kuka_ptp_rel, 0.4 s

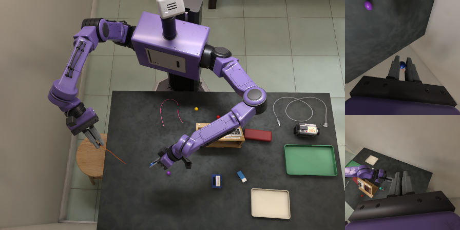R joints 153 1 15 50 49 -75 157, 640 -53 503, 49 62 -61, 79 -62 0, 8. L joints -61 133 -118 98 105 41 105, 622 111 196, 48 -56 -67, 79 -6 61, 18. Torso joints 661. Base. Camera 748 314 1447, -29 -15 -95, -32 95 -6

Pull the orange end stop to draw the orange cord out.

R: PTP_REL {A1 -8.78, A2 -7.33, A3 -1.73, A4 -3.46, A5 -1.56, A6 11.85, A7 -1.06}
R: GRIP(5.2)
L: PTP_REL {A1 4.24, A2 -7.34, A3 -3.70, A4 -0.91, A5 -4.59, A6 12.03, A7 -21.30}
L: GRIP(10.5)
